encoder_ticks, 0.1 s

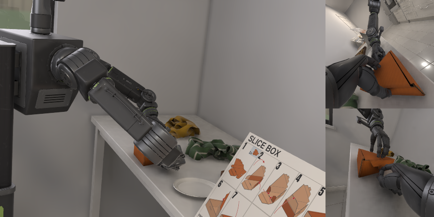R joints 30 55 -64 95 119 -16 -41, 476 -151 859, 1 54 -84, 82 48 32, 0, tips 28 66 80, 24 90 102, 5 34 53, -8 32 49, -19 32 46. L joints 82 10 -118 56 -22 50 85, 531 -48 917, -5 -18 -98, 26 95 -19, 65, tips 12 -3 105, 18 -79 106, 3 -82 105, -10 -74 102, -23 -75 92. Torso joints 801. Base. Camera -607 -1319 1469, 66 72 -23, 75 -66 10
2390,2674,1320,3123,3401,1861,1582,0,28,66,80,24,90,102,5,34,53,-8,32,49,-19,32,46,2984,2161,708,2685,1796,2615,3019,65,12,-3,105,18,-79,106,3,-82,105,-10,-74,102,-23,-75,92,801,0,0,2048

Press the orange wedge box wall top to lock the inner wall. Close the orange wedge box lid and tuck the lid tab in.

2344,2658,1378,3111,3441,1841,1521,0,27,66,80,26,93,101,5,34,53,-8,32,49,-19,32,46,2982,2158,704,2681,1794,2614,3021,63,12,-4,105,18,-78,106,3,-79,106,-10,-74,102,-23,-75,92,801,0,0,2048
